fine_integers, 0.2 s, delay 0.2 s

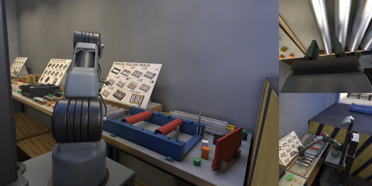R 432 414 84, 0 0 -100, -3 -100 0, 44. Base. Camera -189 -356 299, 81 56 -17, 58 -81 6
43243,41382,8351,31364,-452,-23,4422,0,0,0

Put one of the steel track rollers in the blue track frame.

43352,41775,7391,31424,-461,-7,4422,11,0,-4
